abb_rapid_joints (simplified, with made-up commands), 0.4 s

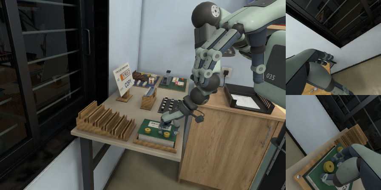R joints 114 -8 31 120 50 31 45, 435 -108 886, -1 1 -100, 96 -28 -1, 21, tips 12 16 104, 12 63 105, 6 36 61, -9 34 54. L joints 155 44 55 108 70 -14 -30, 492 243 1244, 0 0 -100, -100 0 0, 81, tips 13 10 103, 18 -89 104, 3 -89 105, -11 -90 102. Torso joints 804. Base. Camera 661 472 1315, -17 -90 -40, -98 15 8
T_ROB_R: MoveAbsJ [114.1,-7.5,30.6,119.6,49.5,31.0,45.1], v10, fine, tool0;
T_ROB_R: g_MoveTo 21.5;
T_ROB_R: Set_thumb [12.4,15.7,104.3];
T_ROB_R: Set_index [12.3,63.2,105.4];
T_ROB_R: Set_middle [5.5,36.3,61.1];
T_ROB_R: Set_ring [-8.7,34.0,54.3];
T_ROB_L: MoveAbsJ [154.6,44.4,55.3,107.8,70.2,-13.9,-30.0], v10, fine, tool0;
T_ROB_L: g_MoveTo 80.6;
T_ROB_L: Set_thumb [12.6,10.3,103.3];
T_ROB_L: Set_index [17.7,-89.0,104.3];
T_ROB_L: Set_middle [3.4,-89.5,105.3];
T_ROB_L: Set_ring [-10.6,-90.1,102.1];
Set_torso [804.3];
Set_base [0.0,0.0,0.0];

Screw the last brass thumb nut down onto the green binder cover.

T_ROB_R: MoveAbsJ [117.3,6.4,17.7,123.3,7.9,40.0,-18.1], v150, fine, tool0;
T_ROB_R: g_MoveTo 22.0;
T_ROB_R: Set_thumb [12.5,15.5,104.3];
T_ROB_R: Set_index [12.2,63.1,105.4];
T_ROB_R: Set_middle [5.5,36.7,62.3];
T_ROB_R: Set_ring [-8.7,34.0,55.3];
T_ROB_L: MoveAbsJ [154.6,44.4,55.2,107.9,70.2,-13.9,-30.1], v10, fine, tool0;
Set_base [-0.1,0.0,0.0];
